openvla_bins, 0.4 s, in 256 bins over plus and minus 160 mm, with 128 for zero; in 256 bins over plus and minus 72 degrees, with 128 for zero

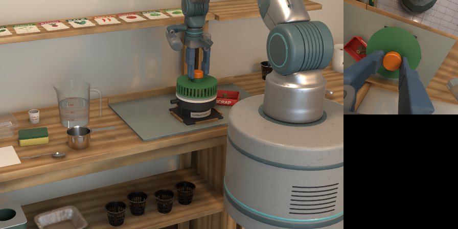R 73 -144 2041, -2 91 42, -90 16 -41, 40. Base. Camera 867, 2 -91 -41

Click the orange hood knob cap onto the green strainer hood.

128 122 126 128 128 128 87 128 128 128
